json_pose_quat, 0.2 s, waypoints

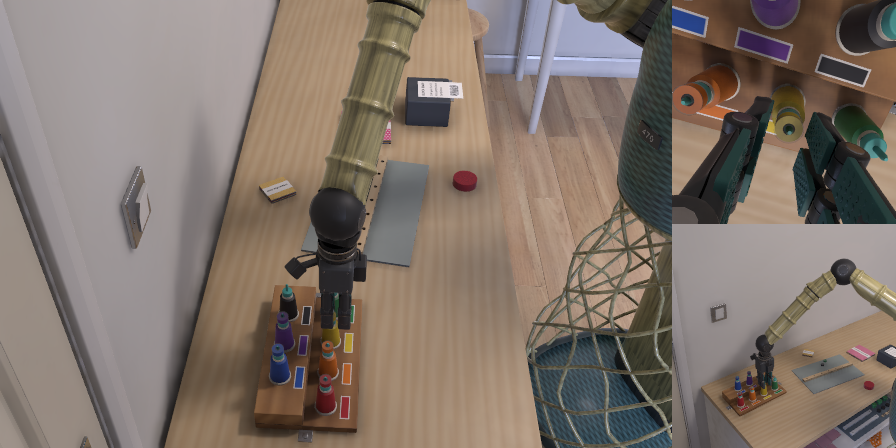R 797 37 98, 1 0 -100, -36 -93 0, 28. Base. Camera 1066 863 1080, -23 -71 -67, -95 31 0
{"arm": {"position": [0.797, 0.037, 0.098], "rotation": [0.001, 0.983, -0.182, 0.003], "gripper": 0.028}, "base": [0.000, 0.000, 0.000]}

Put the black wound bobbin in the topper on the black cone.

{"arm": {"position": [0.797, 0.036, 0.105], "gripper": 0.034}}
